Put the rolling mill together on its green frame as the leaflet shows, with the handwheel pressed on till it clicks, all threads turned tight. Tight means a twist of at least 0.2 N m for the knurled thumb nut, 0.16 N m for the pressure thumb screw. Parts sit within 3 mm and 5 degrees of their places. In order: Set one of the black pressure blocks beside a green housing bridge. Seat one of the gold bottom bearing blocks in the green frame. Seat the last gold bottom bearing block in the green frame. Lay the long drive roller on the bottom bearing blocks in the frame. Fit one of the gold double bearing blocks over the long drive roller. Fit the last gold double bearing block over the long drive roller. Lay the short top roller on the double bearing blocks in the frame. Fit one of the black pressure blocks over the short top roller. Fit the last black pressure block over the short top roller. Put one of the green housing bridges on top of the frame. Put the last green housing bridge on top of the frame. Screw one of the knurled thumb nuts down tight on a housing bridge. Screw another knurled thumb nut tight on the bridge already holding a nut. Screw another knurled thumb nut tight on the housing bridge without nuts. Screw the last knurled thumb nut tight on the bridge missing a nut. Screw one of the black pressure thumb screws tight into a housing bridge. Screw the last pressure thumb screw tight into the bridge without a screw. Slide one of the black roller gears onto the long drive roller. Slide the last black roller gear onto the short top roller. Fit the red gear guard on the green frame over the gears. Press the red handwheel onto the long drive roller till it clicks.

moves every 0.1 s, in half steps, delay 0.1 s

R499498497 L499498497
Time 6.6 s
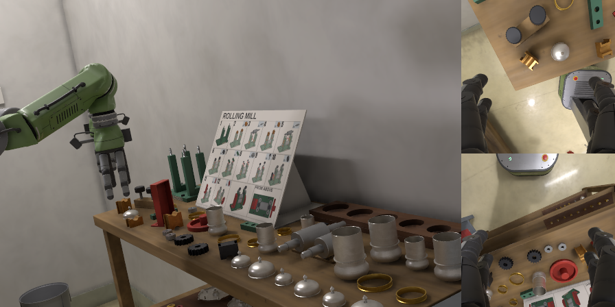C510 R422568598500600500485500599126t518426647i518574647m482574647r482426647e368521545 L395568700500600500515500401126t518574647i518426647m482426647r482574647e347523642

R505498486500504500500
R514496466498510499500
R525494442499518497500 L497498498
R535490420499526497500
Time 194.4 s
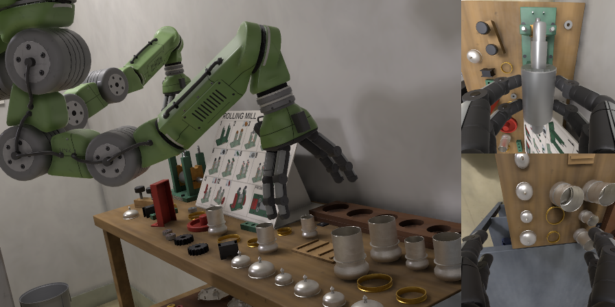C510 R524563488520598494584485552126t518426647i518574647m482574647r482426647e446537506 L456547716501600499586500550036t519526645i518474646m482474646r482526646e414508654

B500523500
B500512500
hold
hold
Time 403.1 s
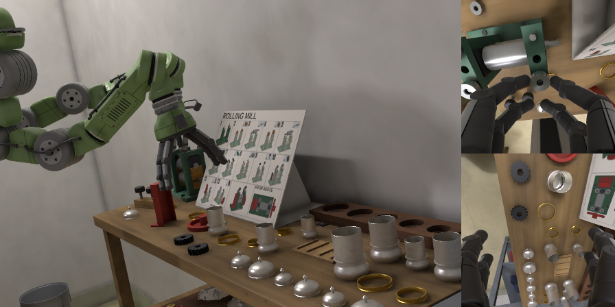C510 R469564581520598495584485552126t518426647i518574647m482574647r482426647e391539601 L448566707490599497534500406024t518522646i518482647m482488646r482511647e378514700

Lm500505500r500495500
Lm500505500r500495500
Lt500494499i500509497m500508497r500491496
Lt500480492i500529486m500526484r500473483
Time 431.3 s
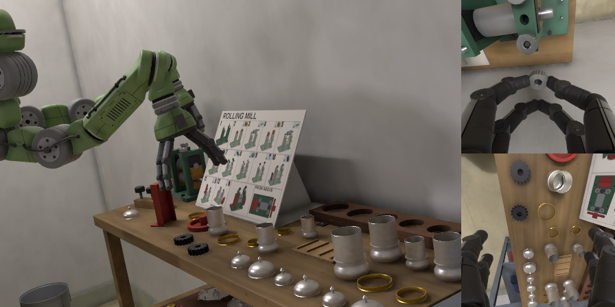C510 R469564581520598495584486552126t518426647i518574647m482574647r482426647e390538601 L462558746528596501464510593016t518516645i518484645m482496645r482505645e378526718

L472486505501490503500t500470483i500542473m500540468r500460469
L448500498501492503500t500475487i500535480m500534476r500467477
L422508486502492501500t500481491i500527487m500526483r500474484e449546482
L403514475502492501500t501480491i500529486m500528482r500472483e435556475
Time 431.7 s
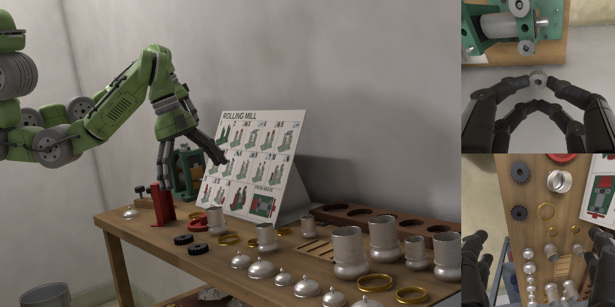C510 R470564581520598495584486552126t518426647i518574647m482574647r482426647e390538601 L457555746526596503458508590016t518516645i518483645m482496645r482505645e375526717

L396520468t501476488i500534482m500532477r500468478
L395522465501496503500t500473486i500538478m500536473r500464474
L397524463t500470482i500542473m500540468r500461469
L398524462499498502500t500467480i500545469m500542464r500458465
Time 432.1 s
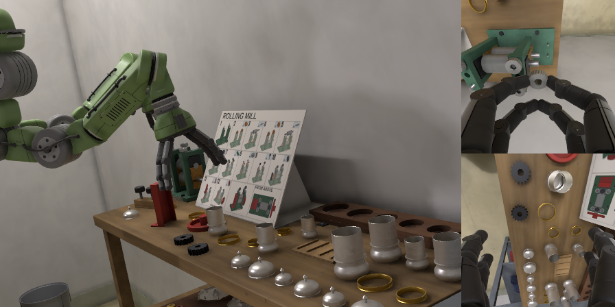C510 R469564581520598495584486552126t518426647i518574647m482574647r482426647e390538601 L436558740526596506454507589017t519516645i518483645m482496645r482505645e359538710

L398524462499498502500
L398524462
L397524459499498502500
Re500502500 L397524459e396508454
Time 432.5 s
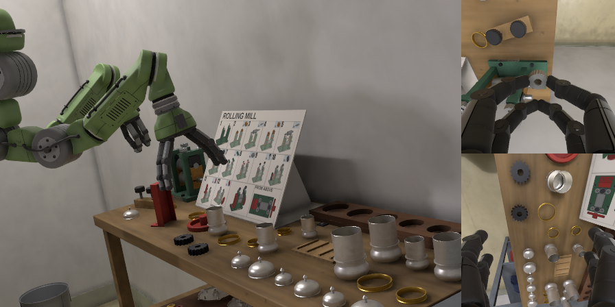C510 R469564581520598495584486552126t518426647i518574647m482574647r482426647e390538601 L415563732527596507453507588016t519515645i518483645m482496645r482505645e338545702

L399526460
L404528459
L422534459499500502500
L445538460502498501500
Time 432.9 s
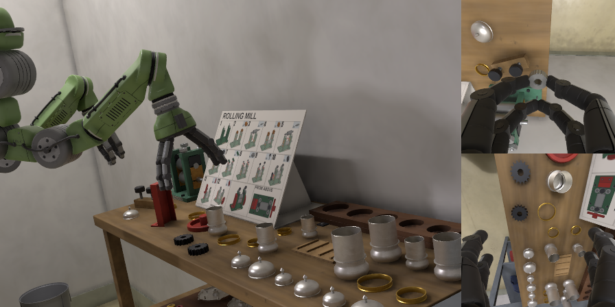C510 R469564581520598495584485552126t518426647i518574647m482574647r482426647e390538601 L394569723527596507452507587016t519515645i518483645m482496645r482505645e316548692

L475548461
L503556461499498502500t500470482i501543472m500540467r500460468
L531564461t500476487i501536480m500534476r500467477
L548566462500498500500t500482492i501528487m500527483r500474484e518532512
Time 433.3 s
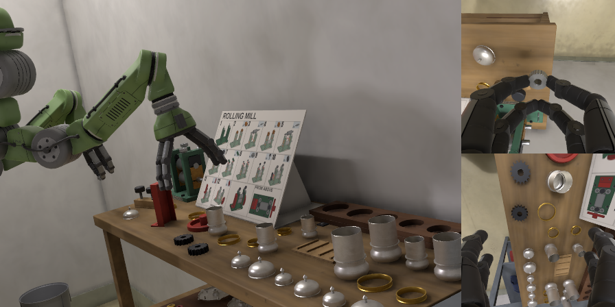C510 R469564581520598495584485552126t518426647i518574647m482574647r482426647e390538601 L388579715526596508451506587016t519515645i518483645m482496645r482505645e306553689

Re503502499 L544562472500498500500t499480491i501530486m500528482r500472483e519532511
L528556480t499477488i501534481m500532477r500468478
L514552490t500473486i501538477m500536473r500464474
L502550497t500470483i501542473m500540468r500461469
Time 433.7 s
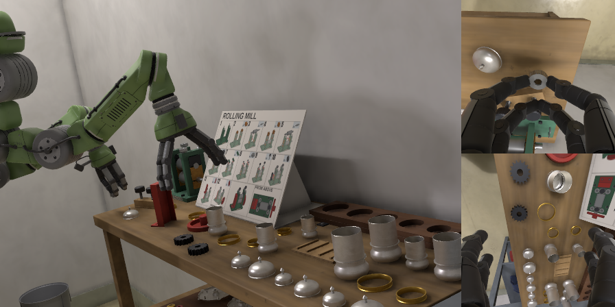C510 R469564581520598495584485552126t518426647i518574647m482574647r482426647e390538601 L396592708525596509449505586017t518516645i518483646m482496645r482505645e309559691

L497542501t501467480i501545469m500542463r500458464
L497534501i501545469m500542464
L497526501i501545469r500458465
L497518501t499473485i501540476m500537472r500464473
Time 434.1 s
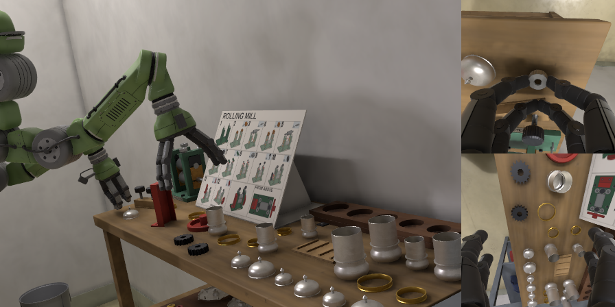C510 R469564581520598495584485552126t518426647i518574647m482574647r482426647e390538601 L397602708526596509449506586016t519515645i518483646m482496645r482505645e308562691

L497510501t499479490i501532484m500530480r500470481
Lt500485494i501524490m500522487r500478488
Li501523490m500522488r500479488
Lt500485494i501523490
